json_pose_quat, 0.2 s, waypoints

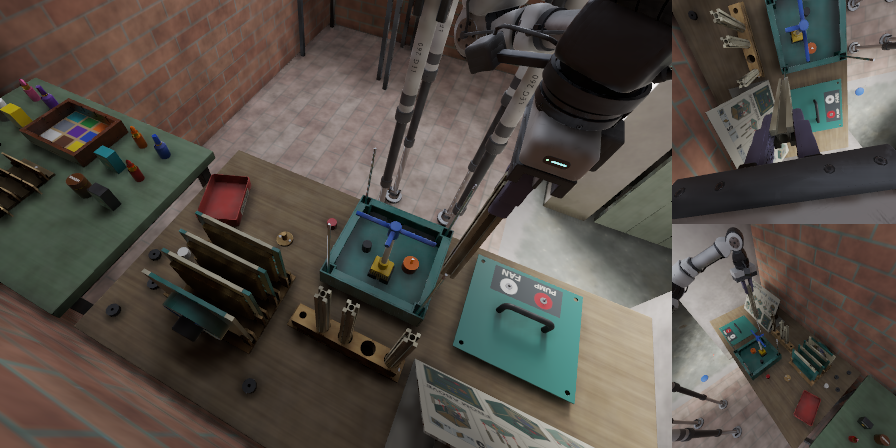R 768 110 462, 0 0 -100, -100 -1 0, 22. Base. Camera 1059 35 748, -50 -22 -84, -45 89 3
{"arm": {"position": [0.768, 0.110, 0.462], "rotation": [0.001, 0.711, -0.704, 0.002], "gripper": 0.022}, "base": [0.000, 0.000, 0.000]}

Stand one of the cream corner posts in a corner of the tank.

{"arm": {"position": [0.767, 0.112, 0.458], "rotation": [0.000, 0.711, -0.703, -0.003], "gripper": 0.012}, "base": [-0.001, -0.001, 0.000]}
